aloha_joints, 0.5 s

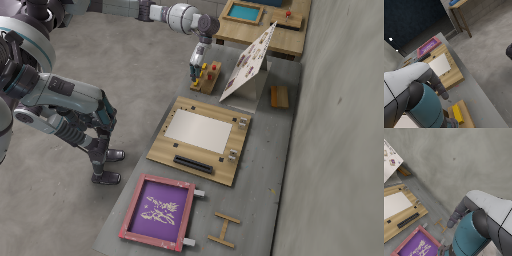R joints 32 79 48 120 90 -109 23, 442 -534 518, 0 0 -100, 100 0 0, 26, tips 22 26 153, 22 90 155, 9 54 93. L joints 79 36 -52 91 96 -86 -65, 694 99 85, 0 -4 -100, 31 95 -4, 28, tips 21 -24 153, 22 -92 154, 9 -54 93. Torso joints 461. Base. Camera 672 -872 997, 0 57 -82, 100 0 0
[1.375, 0.636, -0.913, 1.581, 1.681, -1.494, -1.128, 0.24, 0.021, -0.024, 0.153, 0.022, -0.092, 0.154, 0.009, -0.054, 0.093, 0.556, 1.383, 0.836, 2.094, 1.577, -1.910, 0.405, 0.22, 0.022, 0.026, 0.153, 0.022, 0.090, 0.155, 0.009, 0.054, 0.093, 0.461, 0.000, 0.000, 0.000]

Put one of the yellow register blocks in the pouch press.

[1.366, 0.631, -0.919, 1.571, 1.670, -1.490, -1.143, 0.24, 0.021, -0.024, 0.153, 0.021, -0.091, 0.155, 0.009, -0.054, 0.093, 0.555, 1.383, 0.836, 2.094, 1.577, -1.910, 0.405, 0.22, 0.022, 0.026, 0.154, 0.022, 0.090, 0.155, 0.009, 0.054, 0.093, 0.461, 0.000, 0.000, 0.000]
